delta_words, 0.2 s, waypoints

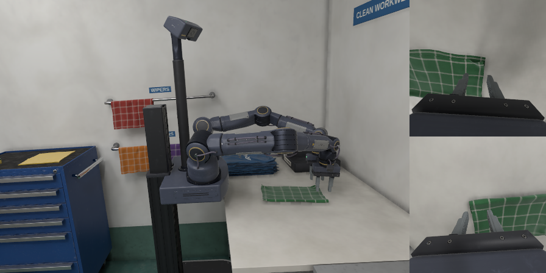R 518 553 1184, -4 100 9, -98 -5 16, 42. L 540 552 1316, -7 99 -8, 98 5 -18, 43. Base. Camera 1420, -1 22 98, 100 7 0

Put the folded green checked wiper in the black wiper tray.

R left 1 tipaway 0 L up 1 away 1 tipaway 0 B500500500
